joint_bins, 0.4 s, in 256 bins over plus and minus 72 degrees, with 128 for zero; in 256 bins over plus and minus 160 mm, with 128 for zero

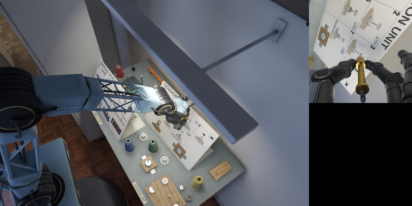R joints -4 16 -3 114 3 19 -38, 760 21 1096, 51 2 -86, 69 59 42, 14, tips 0 -20 175, 30 94 176, 0 17 177, -30 98 176. Torso joints 491. Base. Camera 419 -375 1982, 23 51 -83, 90 -44 -2

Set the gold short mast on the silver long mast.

124 128 140 128 117 128 107 0 128 128 128 128 128 128 128 128 128 128 128 128 128 128 128 128
